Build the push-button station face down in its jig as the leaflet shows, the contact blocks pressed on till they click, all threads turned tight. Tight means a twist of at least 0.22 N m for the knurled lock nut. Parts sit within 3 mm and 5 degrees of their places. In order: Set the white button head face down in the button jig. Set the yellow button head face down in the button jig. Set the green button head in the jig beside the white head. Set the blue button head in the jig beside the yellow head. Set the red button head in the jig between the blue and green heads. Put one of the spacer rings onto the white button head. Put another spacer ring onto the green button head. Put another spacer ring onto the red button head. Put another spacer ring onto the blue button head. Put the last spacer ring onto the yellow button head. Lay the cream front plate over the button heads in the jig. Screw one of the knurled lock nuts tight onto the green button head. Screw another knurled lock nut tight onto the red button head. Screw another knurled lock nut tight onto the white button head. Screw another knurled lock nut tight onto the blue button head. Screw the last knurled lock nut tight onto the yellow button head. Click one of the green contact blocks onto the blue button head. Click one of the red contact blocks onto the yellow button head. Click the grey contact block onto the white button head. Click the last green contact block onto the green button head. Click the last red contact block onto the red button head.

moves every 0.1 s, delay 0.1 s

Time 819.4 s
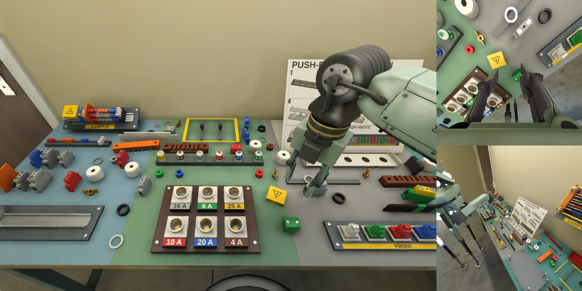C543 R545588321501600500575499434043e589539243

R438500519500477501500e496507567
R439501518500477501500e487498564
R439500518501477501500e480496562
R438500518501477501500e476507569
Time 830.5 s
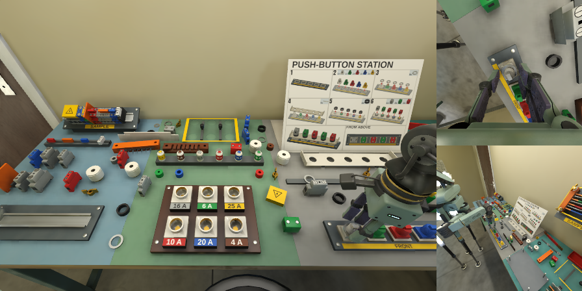C543 R578603300500600500542500591038e587557211

R474464514
R459475522
R448485527
R443494530e502473543
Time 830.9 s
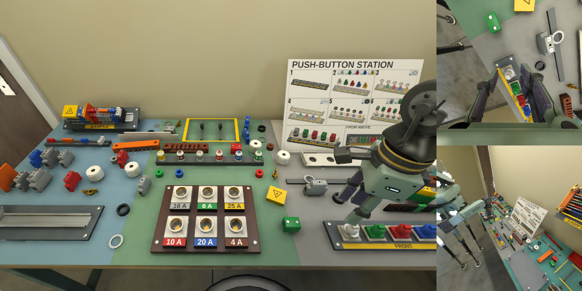C543 R569589305500600500542500591043e587548219

R442498530e501476548
R441500531e504488558
R441501531e506501567
R442501529e501504569
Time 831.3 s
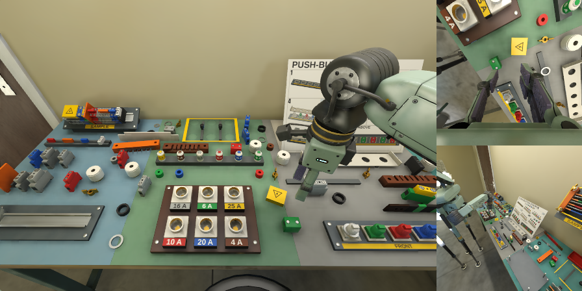C543 R545588318501600500542500591043e588539239

R440501527e496507573
R439500522e488500567
R437500517e482502567
R435500510e476498562
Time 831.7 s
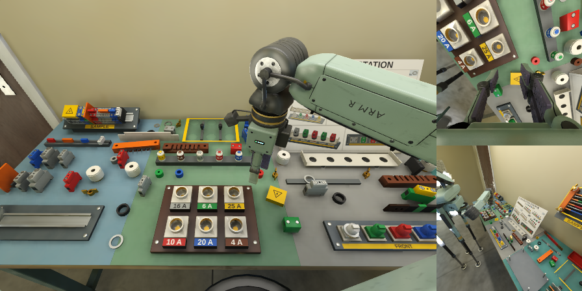C543 R521588329500600500542500591043e587539268

R434501503e472503562
R434501494e468502557
R437501486e466506553
R439500478e463501546
